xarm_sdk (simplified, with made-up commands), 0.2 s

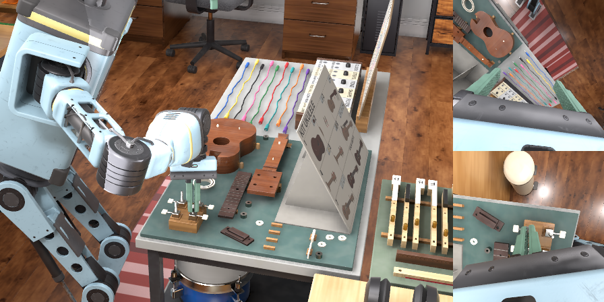R 369 -302 877, 2 -32 -95, -99 -13 3, 4. L 366 282 1210, 0 0 -100, -42 91 0, 110. Base. Camera 494 -1782 1878, -3 87 -49, 100 4 1
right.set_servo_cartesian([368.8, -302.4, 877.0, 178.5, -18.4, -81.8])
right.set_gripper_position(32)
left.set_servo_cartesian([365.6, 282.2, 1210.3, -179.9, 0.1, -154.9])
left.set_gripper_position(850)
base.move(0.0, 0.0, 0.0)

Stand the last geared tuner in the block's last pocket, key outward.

right.set_servo_cartesian([370.0, -305.6, 874.8, 179.2, -20.3, -82.0])
right.set_gripper_position(2)
left.set_servo_cartesian([365.8, 282.1, 1210.2, -179.9, 0.1, -154.9])
base.move(-0.1, 0.2, 0.0)
